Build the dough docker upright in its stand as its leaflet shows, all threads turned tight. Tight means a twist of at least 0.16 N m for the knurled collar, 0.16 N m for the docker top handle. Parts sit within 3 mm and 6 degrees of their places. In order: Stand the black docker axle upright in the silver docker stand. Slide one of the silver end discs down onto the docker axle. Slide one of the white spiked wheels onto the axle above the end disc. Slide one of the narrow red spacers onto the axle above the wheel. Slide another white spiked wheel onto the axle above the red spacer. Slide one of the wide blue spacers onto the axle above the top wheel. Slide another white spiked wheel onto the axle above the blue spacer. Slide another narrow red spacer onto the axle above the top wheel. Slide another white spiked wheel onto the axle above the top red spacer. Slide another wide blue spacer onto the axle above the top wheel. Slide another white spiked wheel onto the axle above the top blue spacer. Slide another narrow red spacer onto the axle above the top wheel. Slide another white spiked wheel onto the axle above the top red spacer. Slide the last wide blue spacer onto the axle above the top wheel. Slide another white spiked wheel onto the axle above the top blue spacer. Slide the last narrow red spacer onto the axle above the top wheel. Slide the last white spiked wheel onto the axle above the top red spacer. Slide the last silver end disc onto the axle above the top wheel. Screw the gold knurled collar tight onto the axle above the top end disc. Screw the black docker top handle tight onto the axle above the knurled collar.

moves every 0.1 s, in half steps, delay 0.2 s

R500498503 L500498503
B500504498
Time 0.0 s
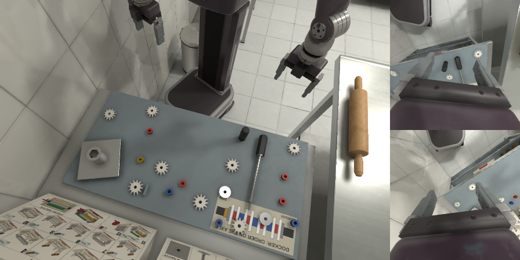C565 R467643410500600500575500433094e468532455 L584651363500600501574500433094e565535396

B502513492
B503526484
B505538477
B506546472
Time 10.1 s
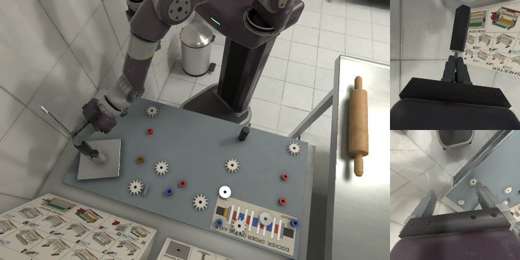C565 R466643404500600500561500420094e483527439 L415656317425538446558500419009e493576366

hold
R503498503
hold
hold
hold
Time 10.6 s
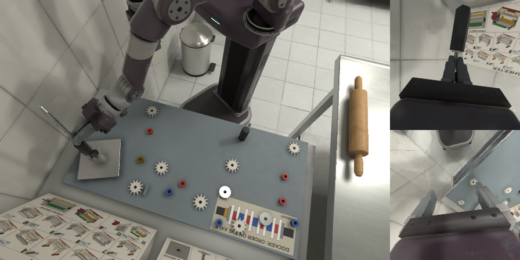C565 R466643404500600500561500420094e483527439 L415656317425538446558500419009e493576366

L503510503503500497500
L503522503506500492500
R502498501 L503524503505500494500
L502518501503500497500
L502514501501500498500
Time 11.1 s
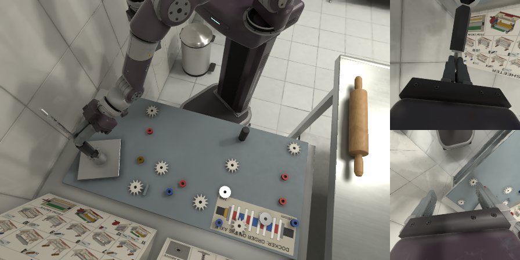C565 R466643404500600500561500420094e483527439 L415659317426542447558500419009e492578366

L503512503
L503512503
L502510501
L502506501
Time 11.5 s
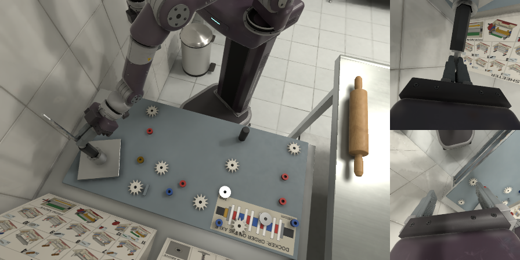C565 R466643404500600500561500420094e483527439 L415663317427543447558500419009e492581366

hold
hold
hold
L502512504
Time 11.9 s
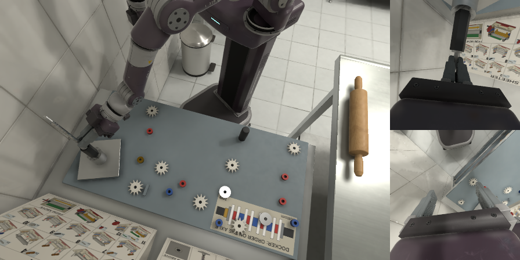C565 R466643404500600500561500420094e483527439 L415665317427544447559500419009e492582365

L502528504
L500538503
L500536503
L500530503
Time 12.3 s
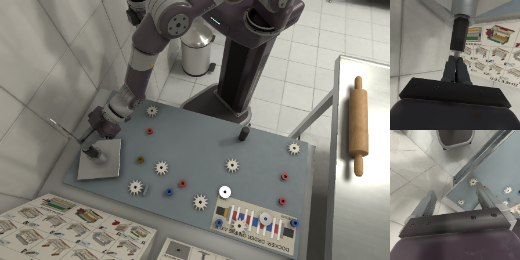C565 R466643404500600500561500420094e483527439 L415670317427543447559500419009e491587365

L500522503501502498527
L500510503
L502504501
hold
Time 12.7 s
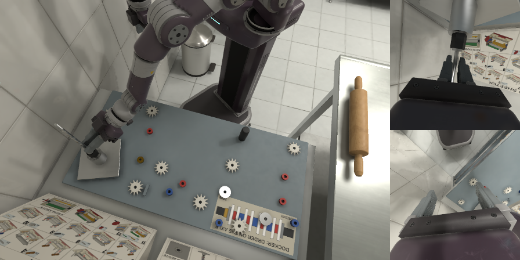C565 R466643404500600500561500420094e483527439 L415676317427544447558499419036e491592365

L506494505
L526484519
L550476534502498501500
L570468541506496502500
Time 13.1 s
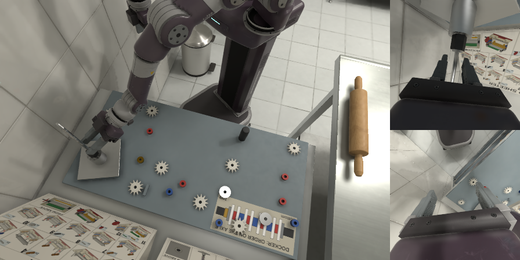C565 R466643404500600500561500420094e483527439 L417675319427544448558500419036e491589365

L581466535513492503521
L578478504529480503500
L572492474543470505500
L568498460547464506500
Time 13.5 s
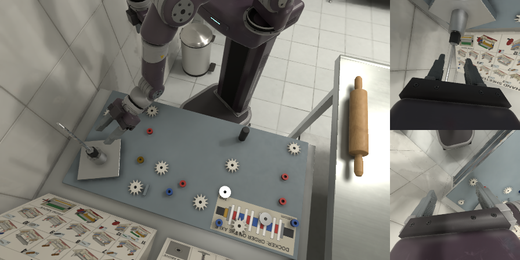C565 R466643405500600500561500420094e483527439 L436668323431550448567514427057e495575366

L567500458546462508500
L568498463545460506500
L571498469545458506500
L573498473542456507500
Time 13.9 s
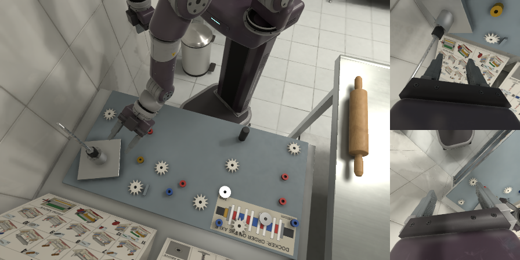C565 R466643404500600500561500420094e483527439 L450668314443565450582539459057e502567360

L575498474540456505500
L575500477540454505500
L576502481539452504500
L577500484537450503500
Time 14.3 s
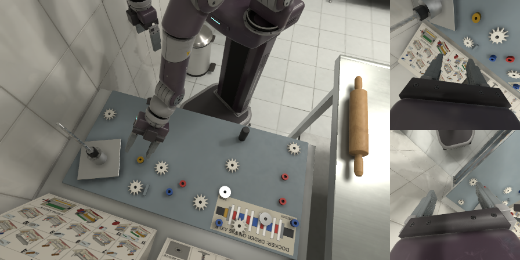C565 R466643404500600500561500420094e483527439 L464668309455576454587549496057e510560355

L580502486536452501500
L594508491531460495500
L606514496527470486500
L615516501528474482500
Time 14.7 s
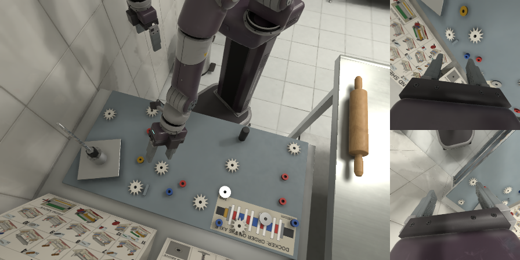C565 R466643404500600500561500420094e483527439 L482669306469587462581545538057e518555350

L618516506528474479500
L617514513530476481500
L615510519531476482500
L617506529533476486500
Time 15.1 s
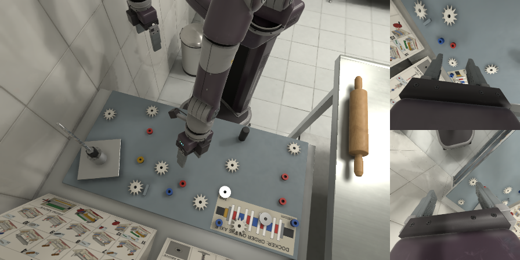C565 R466643404500600500561500420094e483527439 L507673308488597478576523561057e527553344

L617504539534474484500
L609500548536474486500
L600498556536472489500
L573498556535468496500
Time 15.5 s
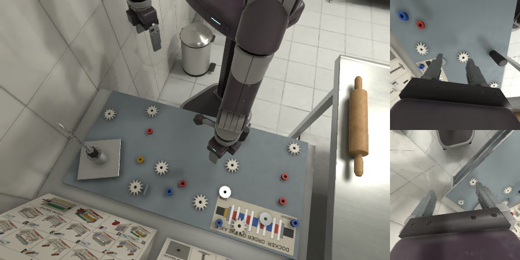C565 R466643404500600500561500420094e483527439 L534674316500600506562495579057e540552339

L538498551532462506500
L500502537525456516500
L475508521519452524500
L461512503512450529500
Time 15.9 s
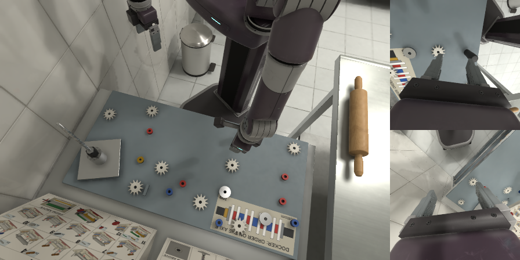C565 R466643404500600500561500420094e483527439 L540675325488596526536480591057e549554336

L455514488507448532500
L456514468500448534500
L462516452494450535500
L473520435487450534500
